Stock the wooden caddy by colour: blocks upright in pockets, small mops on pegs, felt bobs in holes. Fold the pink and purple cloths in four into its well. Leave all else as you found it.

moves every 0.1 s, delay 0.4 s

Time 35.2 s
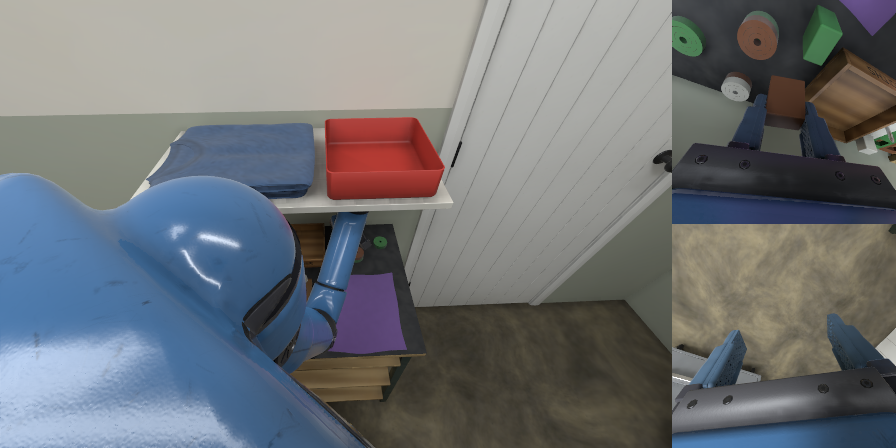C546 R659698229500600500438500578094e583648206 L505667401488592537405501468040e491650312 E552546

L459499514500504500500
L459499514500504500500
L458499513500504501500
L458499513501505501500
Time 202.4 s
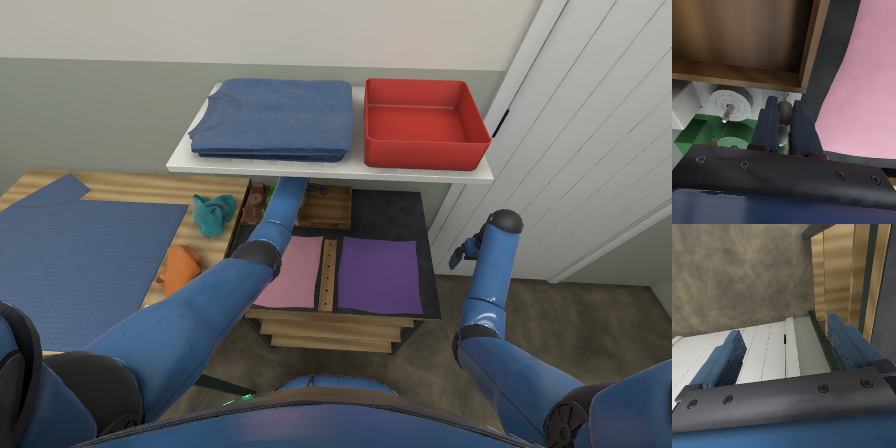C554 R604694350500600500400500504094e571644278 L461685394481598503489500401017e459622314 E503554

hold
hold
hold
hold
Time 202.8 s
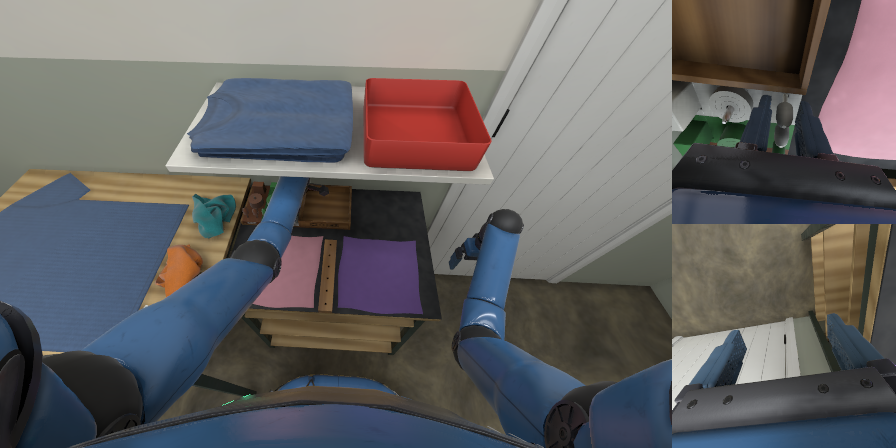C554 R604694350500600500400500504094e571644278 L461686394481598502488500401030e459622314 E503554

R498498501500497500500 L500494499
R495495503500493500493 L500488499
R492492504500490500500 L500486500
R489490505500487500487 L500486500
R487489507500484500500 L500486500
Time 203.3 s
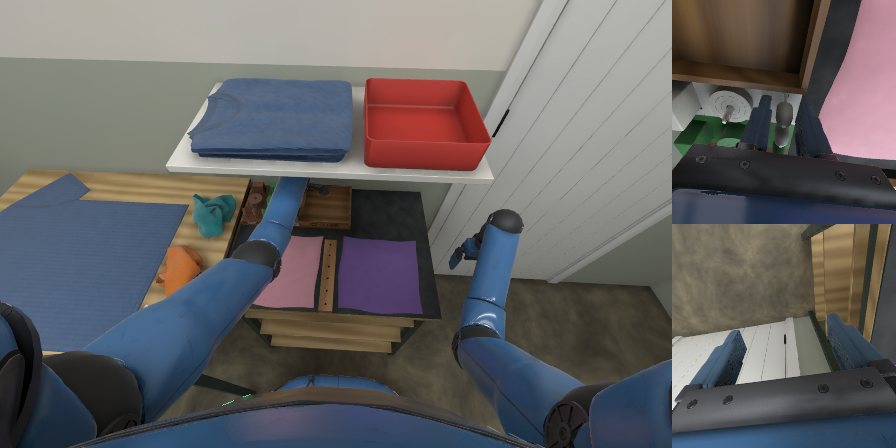C554 R604694350500600500400500503094e571644278 L461686394481598502488500401030e459622314 E503554

R487488508500483500492 L500487499
R486489507500482500500 L503492497
R486490507500482500495 L508496496
R486493508500482500500 L513497493
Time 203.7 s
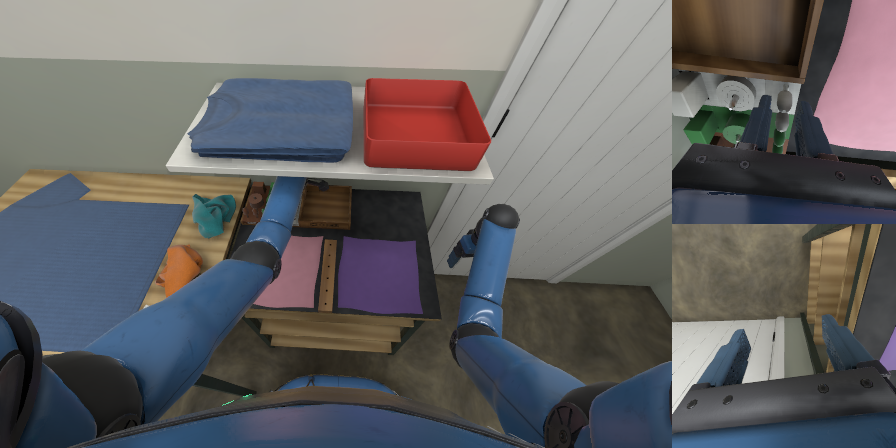C554 R600690352500600500401500486081e570643279 L461679394481598503488500401030e459622314 E503554

R485496508500482500495 L517497491
R484499508500482500500 L520500490499499498500
R484500509500482500495 L522502490499498497503
R483501509500482500500 L524503489500499496500
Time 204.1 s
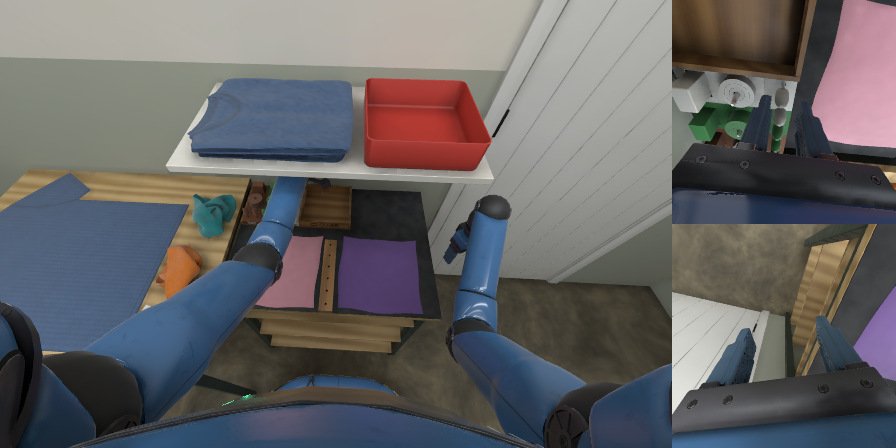C554 R593686356500600500410500457070e568642282 L465676392481598503489500401030e460623312 E503554

R484501508500483501495 L524503489500499496504
R484501508500483501500 L524503489499498496500
R484500508500482500495 L524502489499498496500
R483500509500482500500 L524503489500499496500
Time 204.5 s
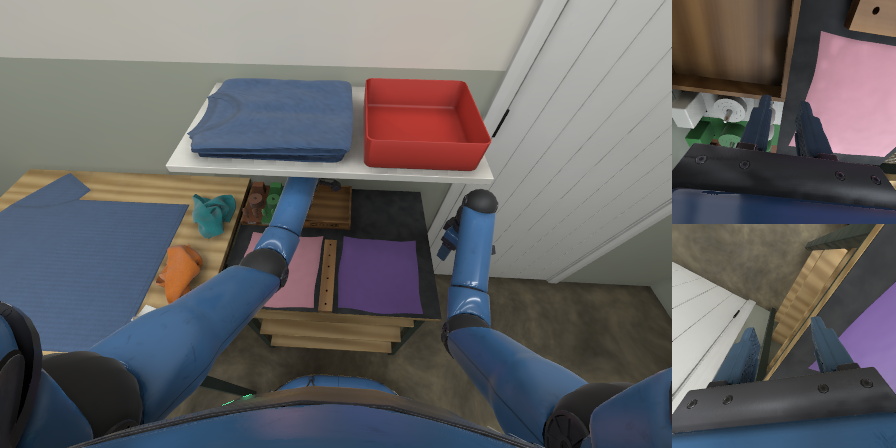C554 R586686360501600500425500434060e566642284 L474677388485599502490500400030e463625310 E503554

R484501509500482500495 L524503489500499496503
R484501508500482500500 L523503489499499496500
R484501508500482500495 L524502489499499496500
R482501508501482500500 L524503489500498496500
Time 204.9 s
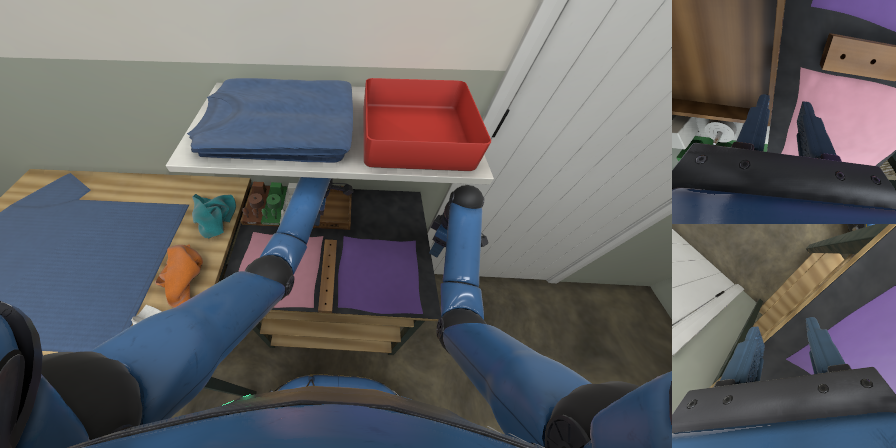C554 R580686363500600500443500418050e564641286 L484678384490599501492500400034e466627308 E503554

R482503507501483500500 L524504490500498496503
R481507504500484500500 L522506490500499497500
R481510503500486500500 L522509490500499497500
R484510501500489500500 L519513491
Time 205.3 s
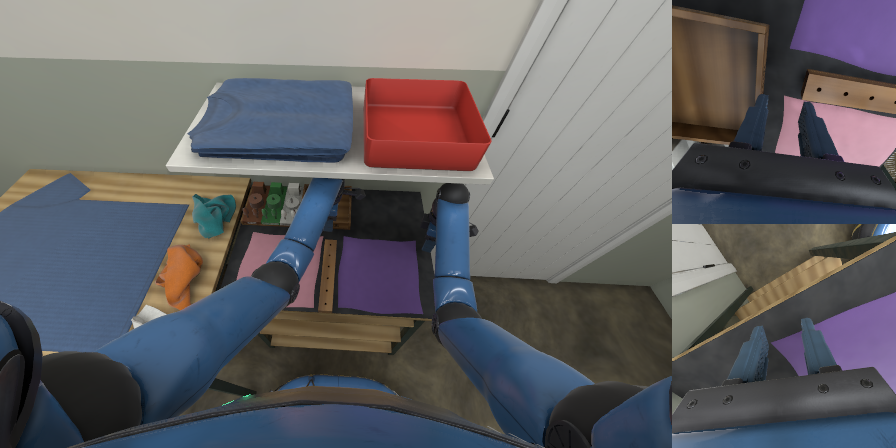C554 R573687367500600500468500405040e562640288 L494679379495600500494500400037e468628305 E503554

R489508500500492501500 L516516493
R494504500500496501500 L514517495
R498501500500499500500 L512516496
L508512496
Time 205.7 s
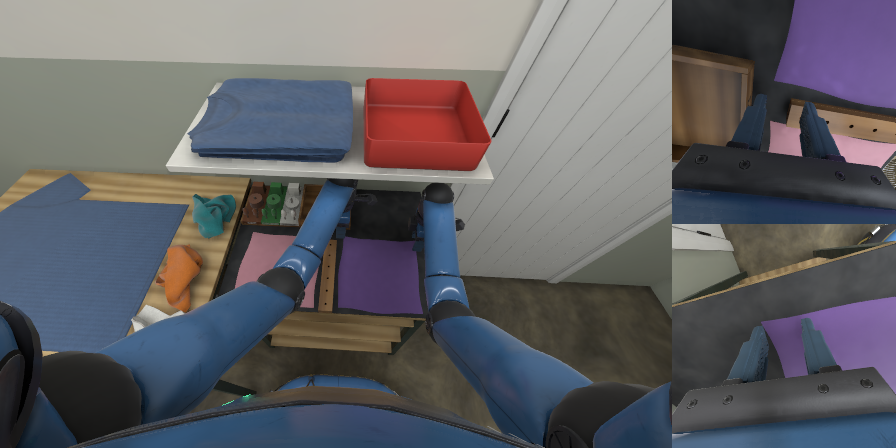C554 R564690369501600500490500400040e559639289 L504683375500600500496500400040e471630302 E503554

L505508497
L503504499
hold
hold
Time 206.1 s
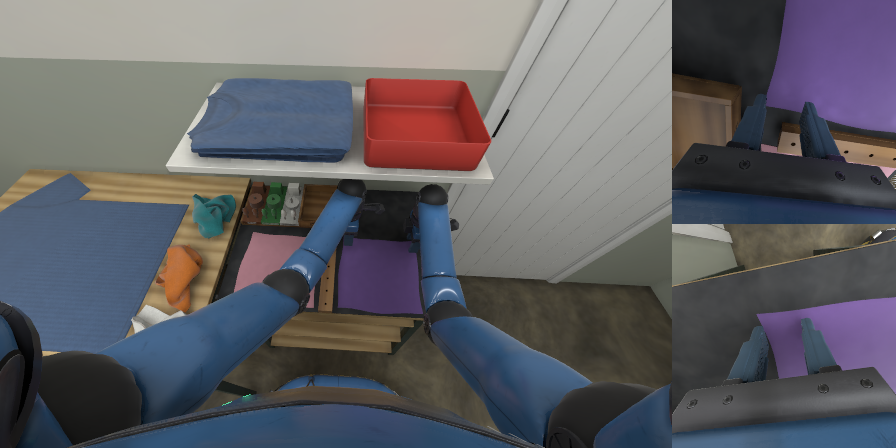C554 R562692369500600500496500400040e558640289 L510690373500600500496500400040e474629301 E503554

R500503500 L500504499
R500507500 L500508498
R500509500 L499509498
R500508500 L499509499
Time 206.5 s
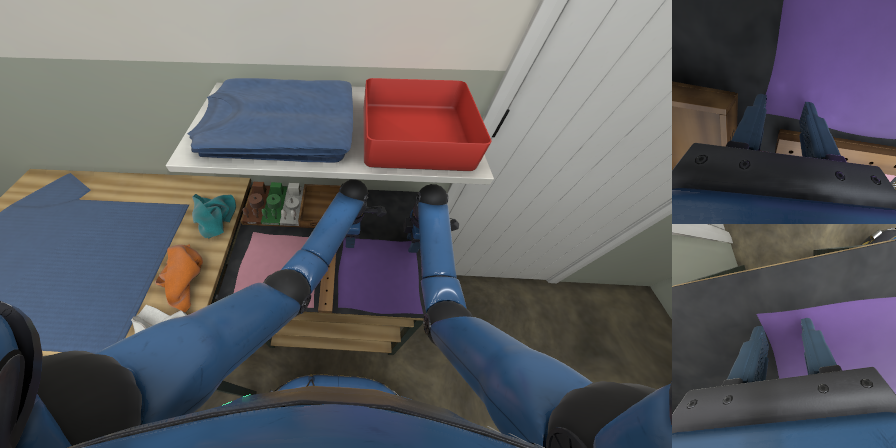C554 R562692369500600500496500400040e558640289 L511692372500600500496500400040e475629301 E503554

R500506499 L499507499
R500504500 L500503500
R500502500 L500502500
R500502500 L500503500
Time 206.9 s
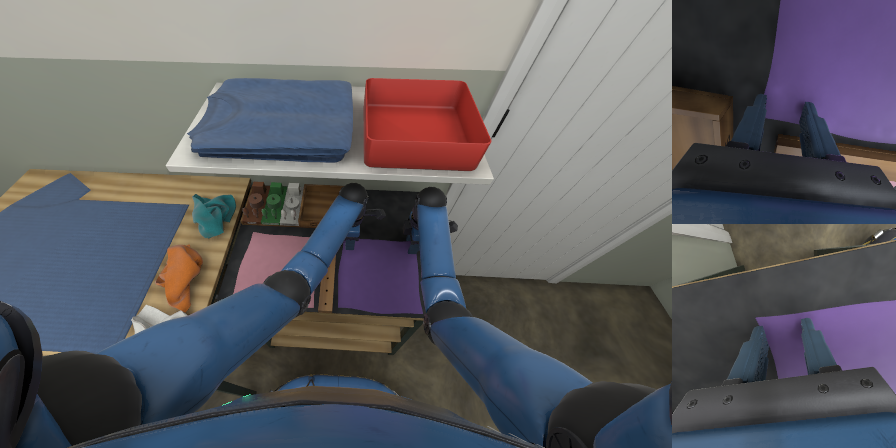C554 R562695369500600500496500400040e558640289 L511695372500600500496500400040e474630301 E503554

hold
hold
R500502500500500500492 L500503500499500500492
hold
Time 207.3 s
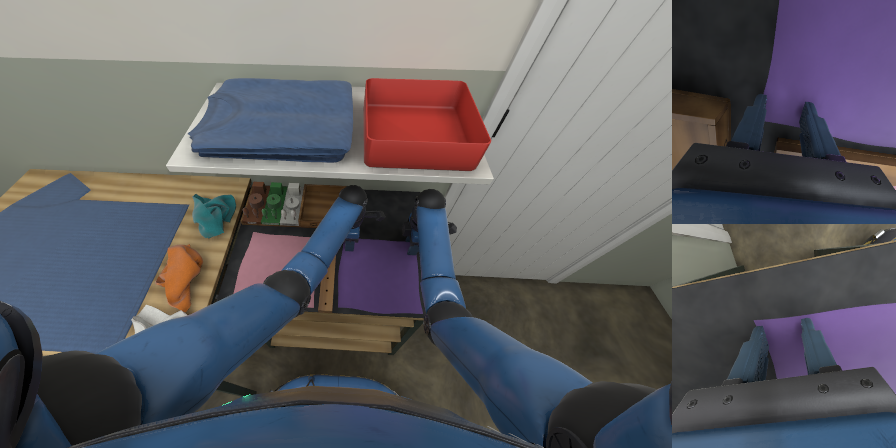C554 R563696368500600500494500400040e557639289 L512696372500600500495500400040e474629302 E503554

hold
hold
hold
hold
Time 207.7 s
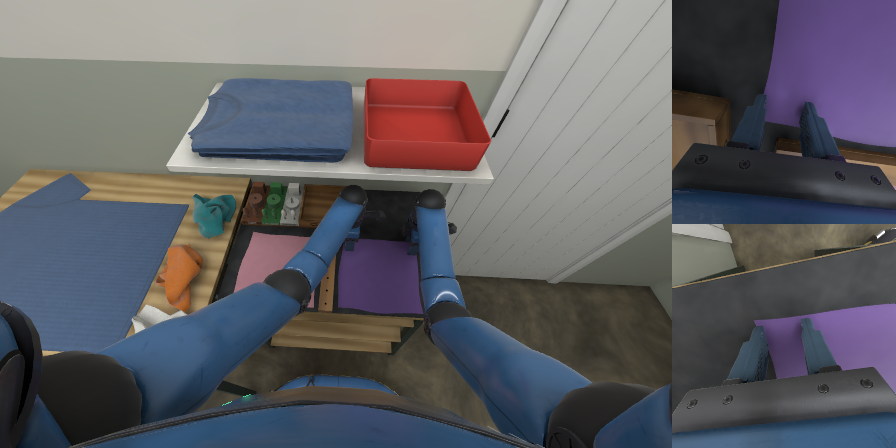C554 R563696369500600500494500400040e557639289 L512696373500600500495500400040e475629303 E503554

R500502500500500500492 L500503499500500500492
hold
R500502500500500500497 L500503499500500500497
hold
R500502500500500500492 L500503500500500500492
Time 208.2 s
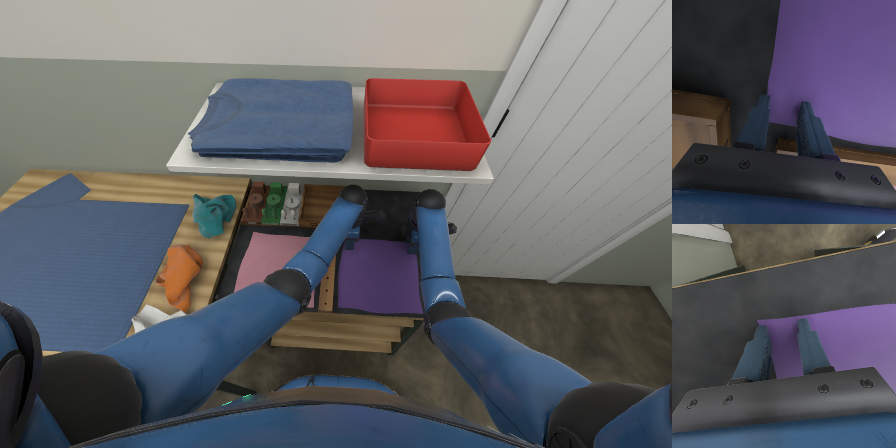C554 R563696369500600500494500400033e557639289 L512696373500600500495500400033e475628303 E503554

hold
hold
hold
R500502501499500500493 L500503500499500499493
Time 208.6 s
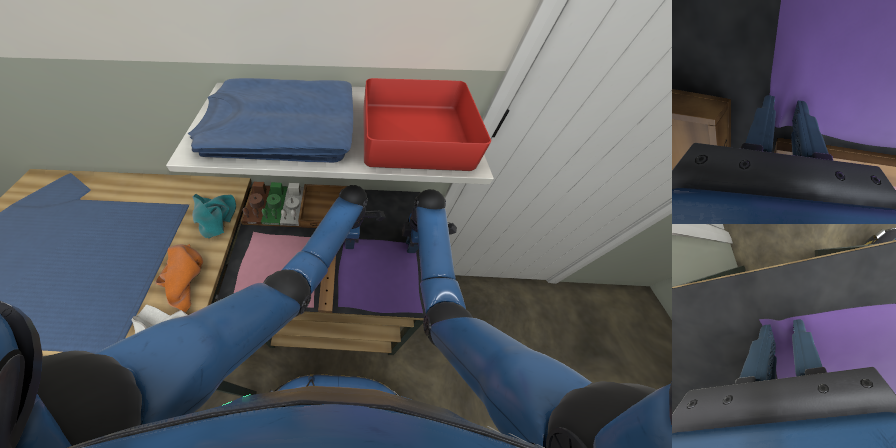C554 R563696369500600500494500400024e557639289 L512696373500600500495500400023e475629303 E503554

hold
R500503500500500500497 L499503500500500500497
hold
R500502500500500500497 L500503499500500500497
hold
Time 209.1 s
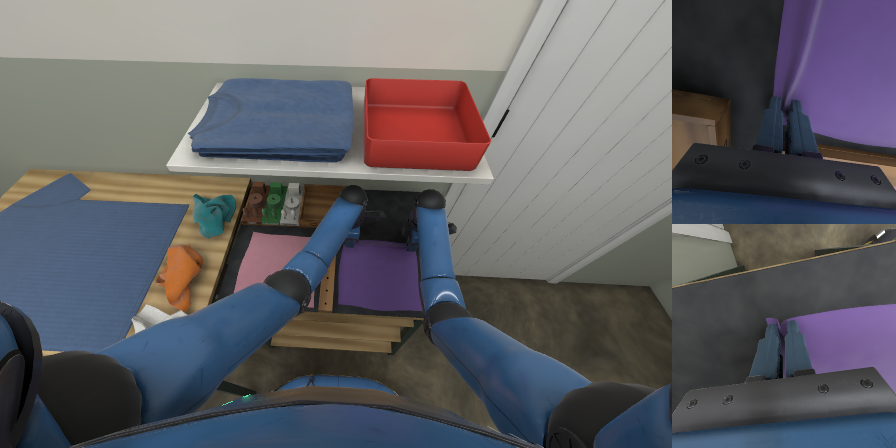C554 R563696369500600500494500400009e557639289 L512696373500600500495500400010e475629303 E503554

hold
hold
hold
hold
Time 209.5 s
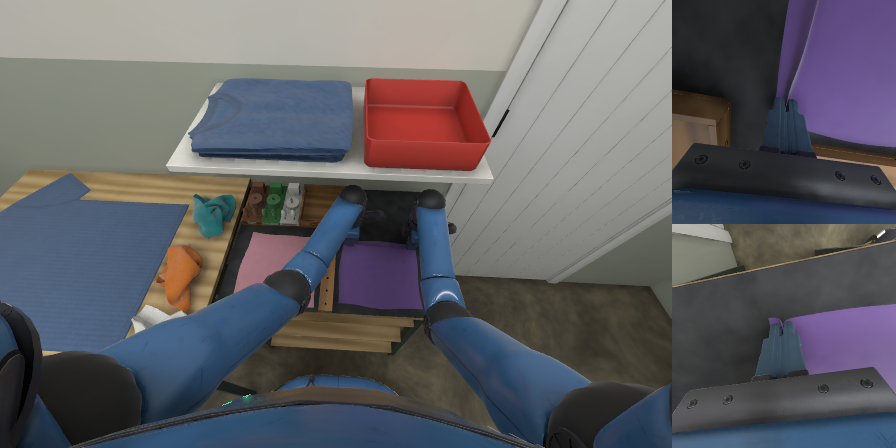C554 R563696369500600500494500400003e557639289 L512696373501600500495500400003e474629302 E503554

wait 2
R500499499 L499500499
R500495499501500500500 L499496498501500500500
R500490498502500500500 L499490498
R500486497503500500500 L500486497502500500500
R500484495504500500500 L500484494504500500500
R500484492505500500500 L499484492506500500500
R500484491506500500500 L499484491506500500500
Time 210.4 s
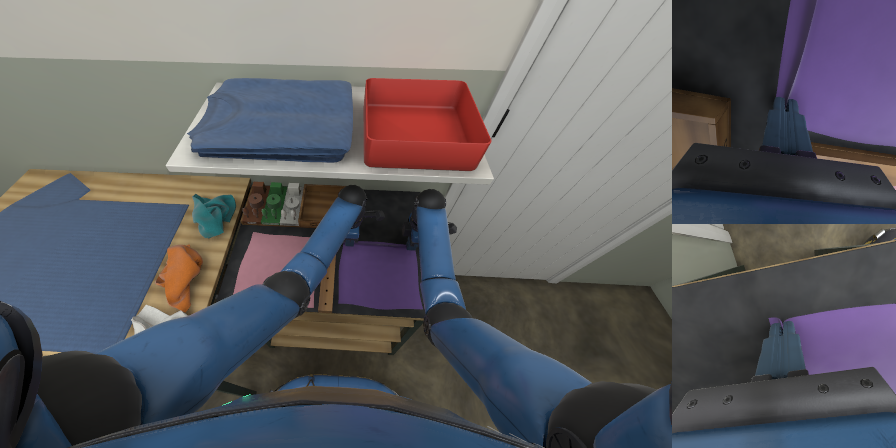C554 R562695369500600501496501400003e557640288 L511696372501600501497501400003e474630300 E503554

R499486489506500499500 L499485490506500500500
R499487488506500499500 L499487488506500500500
R499489487505500500500 L499489486506500500500
R500490485505500500500 L499491485505500500500
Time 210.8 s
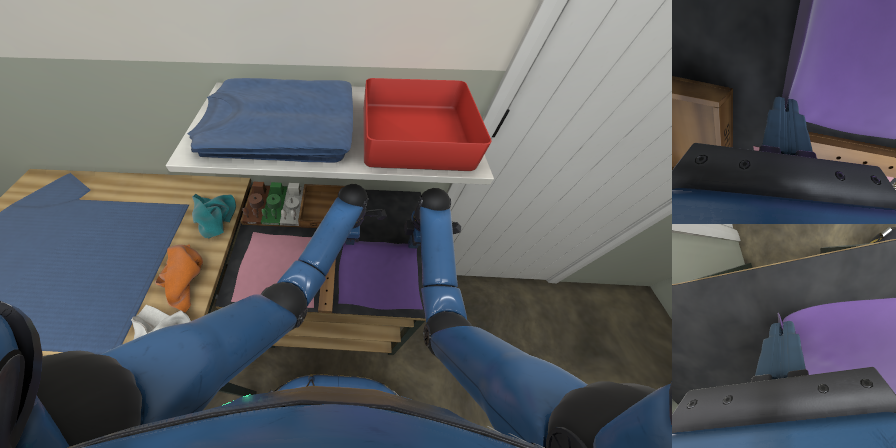C554 R562689366500600507496507400003e557643283 L510689369501600507497507400002e473634295 E503554

R500492484506500500500 L499492485505500500500
R499493484506500499500 L499493484506500500500
R499494484505500499500 L499495483506500500500
R499496485505500500500 L499497485505500500500
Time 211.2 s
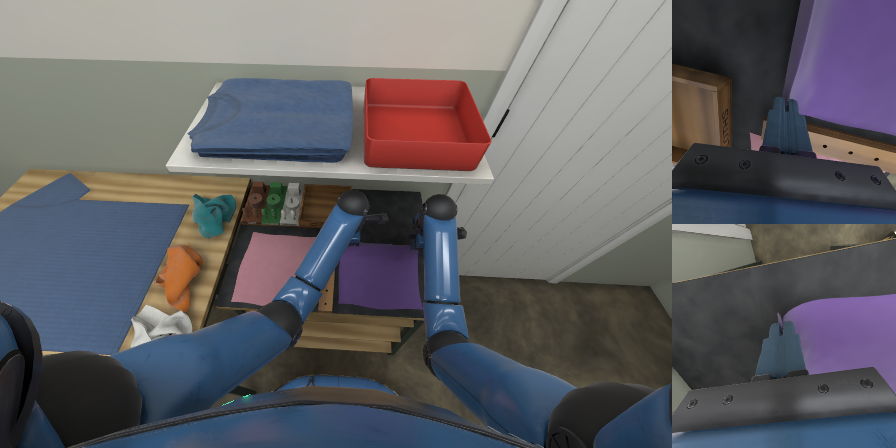C554 R562683361500599516496516401003e557646275 L510683364501599516496516401002e470640287 E503554

R500498486504500500500 L500498486504500500500
R500499489503500500500 L500498489503500500500
R500500492502500500500 L500499492502500500500
R500500496
